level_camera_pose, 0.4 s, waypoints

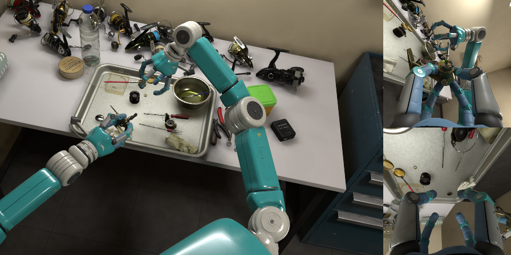R -9 946 951, -46 88 -12, -57 -40 -72, 55, tips 0 -34 123, 35 0 123, 0 34 123, -34 0 123. L -66 919 755, 63 3 77, -29 -92 27, 28, tips 0 23 123, 26 0 123, 0 -19 121, -16 0 120. Camera 1097, 10 77 64, 99 -13 0
R498736488454588488443460428055t500500500i500500500m500500500r500500500 L483730439563503577471408527028t500500500i500500500m500500500r500500500

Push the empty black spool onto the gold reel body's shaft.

R493744493471596507407474473055 L482730433555521581517402514013t501481490i472501485m504517491r511501494
